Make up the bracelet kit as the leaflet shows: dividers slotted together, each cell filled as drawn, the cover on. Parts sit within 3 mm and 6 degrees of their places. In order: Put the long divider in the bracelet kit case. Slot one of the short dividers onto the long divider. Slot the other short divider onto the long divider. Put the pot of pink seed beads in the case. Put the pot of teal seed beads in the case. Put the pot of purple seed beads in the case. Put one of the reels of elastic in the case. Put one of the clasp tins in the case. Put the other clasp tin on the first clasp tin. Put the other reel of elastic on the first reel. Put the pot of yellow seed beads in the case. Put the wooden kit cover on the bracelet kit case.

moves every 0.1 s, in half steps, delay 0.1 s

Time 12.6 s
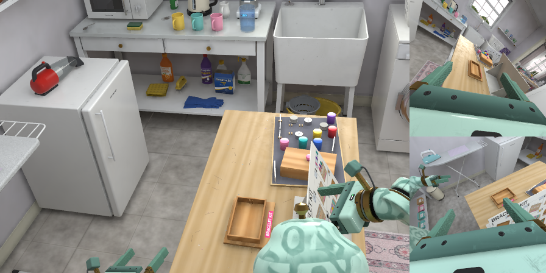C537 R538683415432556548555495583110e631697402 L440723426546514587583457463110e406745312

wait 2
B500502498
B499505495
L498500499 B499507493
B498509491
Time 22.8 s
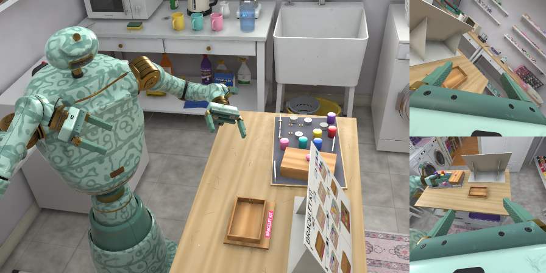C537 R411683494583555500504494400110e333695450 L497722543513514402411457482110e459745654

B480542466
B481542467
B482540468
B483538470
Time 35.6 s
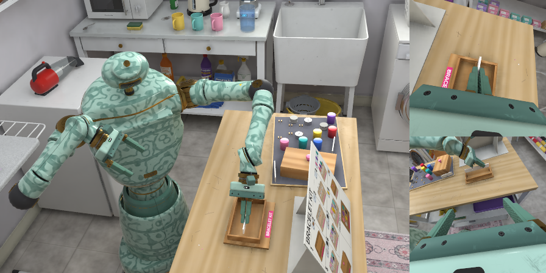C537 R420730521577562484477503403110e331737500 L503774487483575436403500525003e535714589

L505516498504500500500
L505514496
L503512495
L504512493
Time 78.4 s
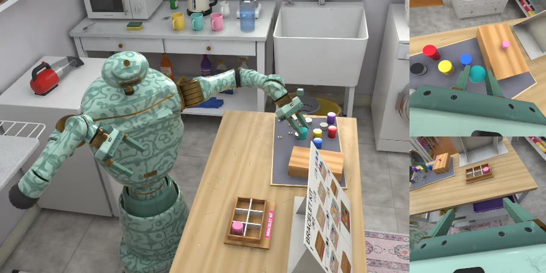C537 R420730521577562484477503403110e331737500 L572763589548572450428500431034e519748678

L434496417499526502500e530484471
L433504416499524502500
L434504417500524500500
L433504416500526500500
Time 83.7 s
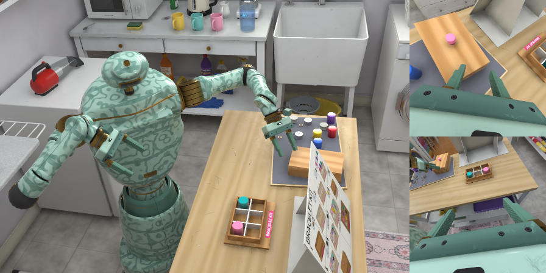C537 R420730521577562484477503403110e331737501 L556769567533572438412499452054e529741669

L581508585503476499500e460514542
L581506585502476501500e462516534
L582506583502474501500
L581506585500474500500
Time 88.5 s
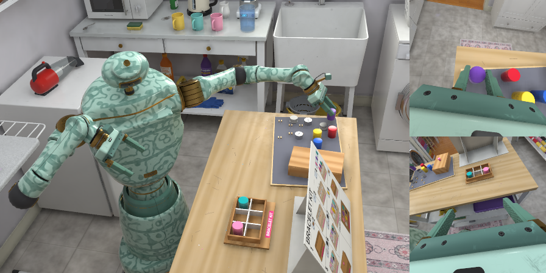C537 R420730521577562484477503403110e331737501 L614771631563572472459500409034e519745679

L452468431499520502500
L440488415500522500500
L436500411500524500500e489502512
L434506410499524502500e487508507
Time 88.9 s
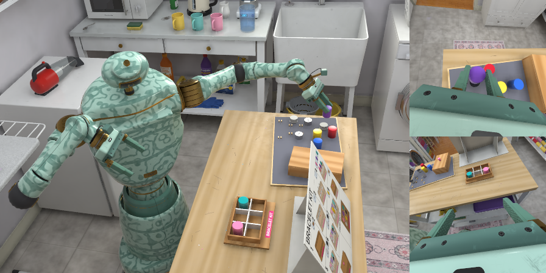C537 R420730521577562484477503403110e331737501 L603760618560572465448501414034e519742680

L432506409499524502500e496504502
L432504409499524502500
L432506409499524502500
L432506409499524502500e510496490
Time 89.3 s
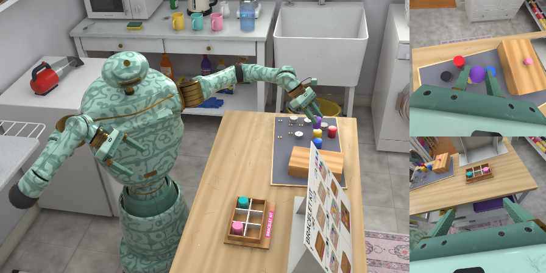C537 R420730521577562484477503403110e331737500 L588760600553572455435501424034e520743679

L432506409499524502500e515496486
L432504409499524502500e520492481
L429502410500524500500e526490471
L429502410500524500500
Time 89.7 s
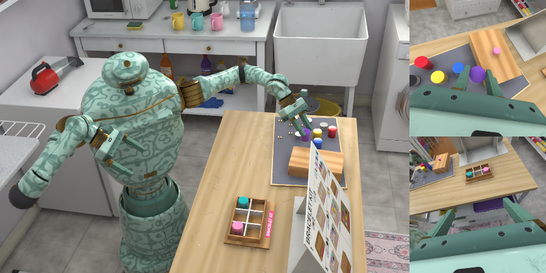C537 R420730521577562484477503403110e331737500 L573760581544572447423500436034e525741674

L429504410499524502500
L429506410499524502500
L431504410498524499500
L431504410500524500500
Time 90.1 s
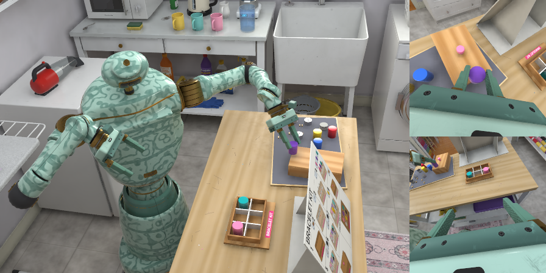C537 R420730521577562484477503403110e331737501 L558760565536572441414500449034e532737665

L431502410499524502500
L431502410499522502500
L430504412500522500500
L430502412500524500500
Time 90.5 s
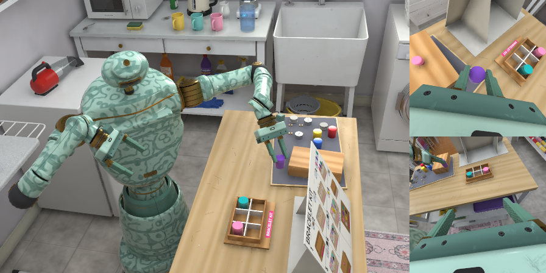C537 R420730521577562484477503403110e331737501 L541760544524572435406500466034e540730651

L430502412499524502500
L430502412497524501500e515460400
L430502412498522499500e507464398
L432500413500522500500e500468394
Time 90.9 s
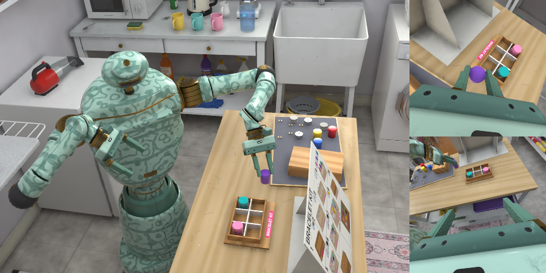C537 R420730521577562484477503403110e331737501 L525761526512572432402500482034e544724632

L430504412500524500500e492470392
L431506415498524499500
L435512420500522500500
L454532439499516502500
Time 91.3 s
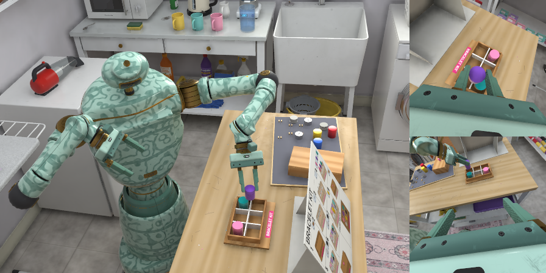C537 R420730521577562484477503403110e331737500 L509761508501572431400501499034e543719611

L477548464499510502500
L494536485497506501500
L503514495498502499500
L503506499
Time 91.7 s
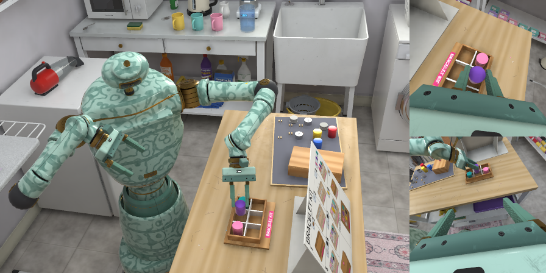C537 R420730521577562484477503403110e331737500 L502768499495572431400500508034e541722601

hold
hold
hold
hold
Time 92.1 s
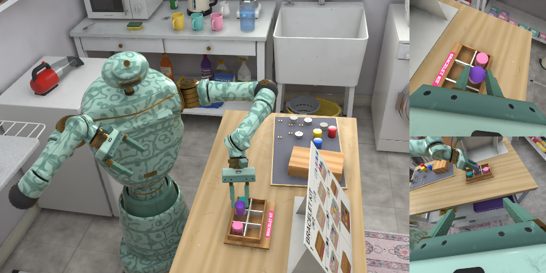C537 R420730521577562484477503403110e331737500 L501768499495572430400501508034e541722601

L504500498
hold
hold
hold
L504520498
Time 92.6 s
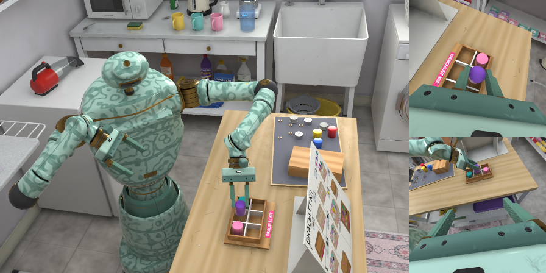C537 R420730521577562484477503403110e331737500 L501768499495572430400501508034e541722601

L505536496
L505542496
L504540498
L503530499e494498485
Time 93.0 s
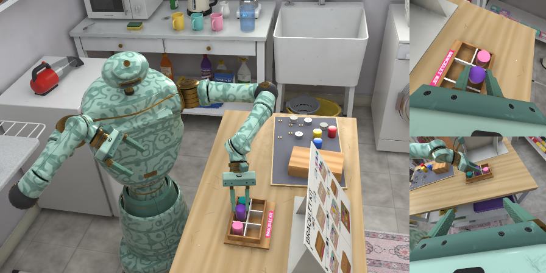C537 R420730521577562484477503403110e331737500 L502773499495572430400501508034e541725600

L503522499
hold
hold
L504504498
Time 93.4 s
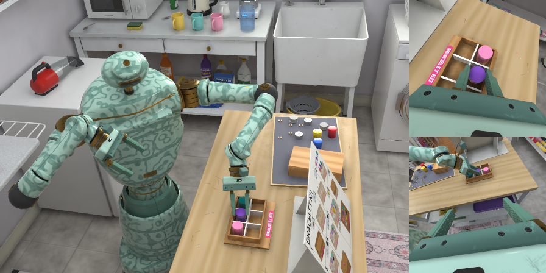C537 R420730521577562484477503403110e331737501 L501777499495572430400501508034e541726600

hold
hold
hold
L504504498500500500510
L504504498500500500508
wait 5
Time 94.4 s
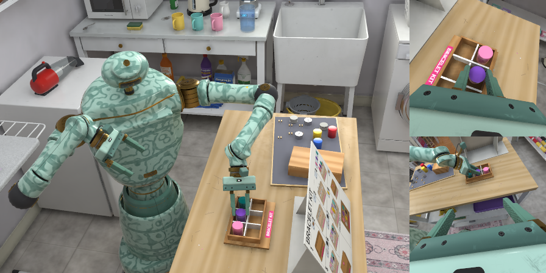C537 R420730521577562484477503403110e331737501 L501777499495572430400501507043e541726600

hold
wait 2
L503484499
L505466503
L514458520502492501500
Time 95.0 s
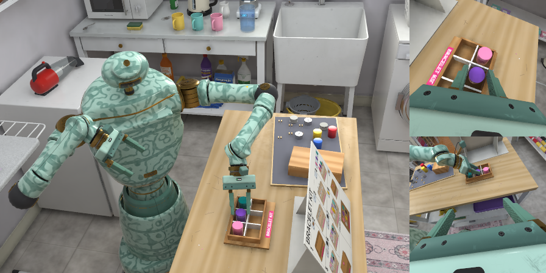C537 R420730521577562484477503403110e331737501 L501776499495572430400501508042e541725600

L527462541502484501510
L542476568502478501500
L552494587502476501500
L555506593503476502500
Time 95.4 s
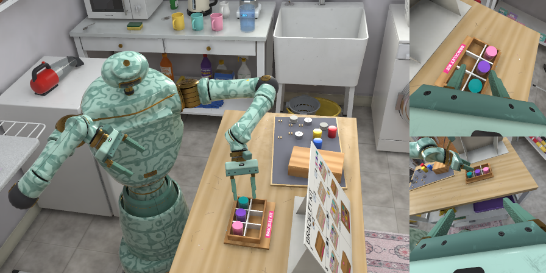C537 R420730521577562484477504403110e331737501 L507767510504572431400501495052e543722609

L558508597504476500500
L558508597504476500500
L559508598503474502500
L561508594503474502500
